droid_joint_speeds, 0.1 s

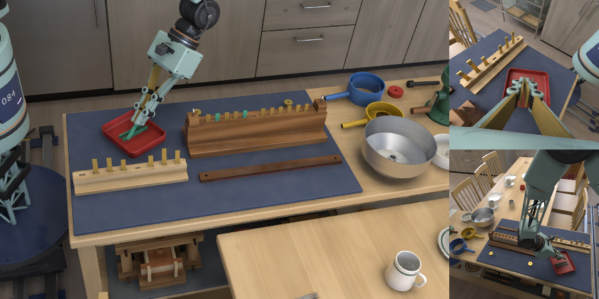R joints -17 47 120 -35 49 -12, 552 6 91, -31 -54 -78, -87 50 0, 1. Torso joints 166. Base. Camera 1019 -1042 1081, -14 70 -69, 96 27 8

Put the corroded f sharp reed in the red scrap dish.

[0.00, 0.01, -0.01, 0.00, 0.00, 0.00, 1.00, 0.000, 0.000, 0.000, 0.00]
